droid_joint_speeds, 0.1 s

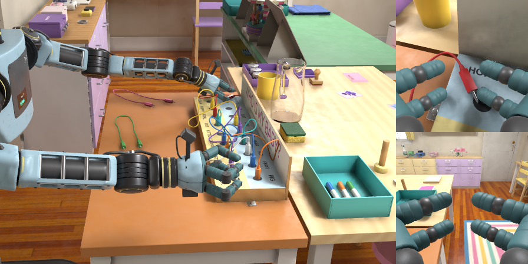R joints 110 84 -122 99 -40 -20 -138, 642 -458 226, 100 0 0, 0 -100 1, 19, tips 19 -18 109, 19 18 109, -19 18 109, -19 -18 109. L joints 57 39 -51 57 -155 38 -47, 759 416 57, 83 22 -50, 26 -97 0, 34, tips 19 25 109, 19 -25 110, -19 -25 110, -19 26 110. Torso joints 562. Base. Camera 462 -1283 696, 9 90 -42, 100 -9 2

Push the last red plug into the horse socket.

[0.00, 0.00, 0.00, 0.00, 0.00, 0.00, 0.00, 0.83, 0.000, 0.000, 0.000, 0.000, 0.000, 0.000, 0.000, 0.000, 0.000, 0.000, 0.000, 0.000, 0.00, 0.01, 0.01, 0.00, 0.01, 0.00, -0.01, 0.69, 0.000, 0.000, 0.000, 0.000, 0.000, 0.000, 0.000, 0.000, 0.000, 0.000, 0.000, 0.000, 0.000, 0.000, 0.000, 0.00]
